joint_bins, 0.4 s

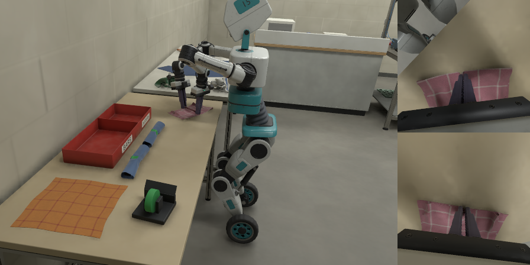R joints 94 23 -105 92 108 -74 -82, 416 -42 15, -20 14 -97, -54 -84 0, 9. L joints 111 14 -118 124 90 -59 74, 313 25 15, 8 -5 -100, 54 84 0, 2. Torso joints 294. Base. Camera 43 1951 770, 12 -90 -42, -99 -16 5

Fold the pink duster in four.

130 128 129 129 129 126 129 13 133 128 128 129 132 130 127 0 127 128 128 128
